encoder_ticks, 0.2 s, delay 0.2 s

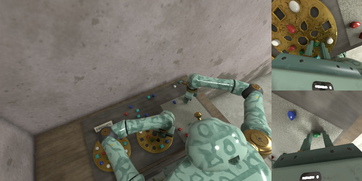R joints 95 55 -85 104 117 -106 44, 528 -278 32, 1 1 -100, 63 -77 0, 37. L joints 98 15 -90 120 119 -112 96, 376 9 42, 0 0 -100, -71 -71 0, 24. Torso joints 190. Base. Camera 130 231 928, 57 -19 -80, -40 -91 -6
3132,2669,1081,3234,3378,841,2547,37,3162,2219,1019,3414,3401,775,3145,24,190,0,0,2048

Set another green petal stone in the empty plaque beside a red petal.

3133,2669,1081,3234,3381,839,2547,0,3163,2219,1019,3416,3402,775,3146,39,190,0,0,2048
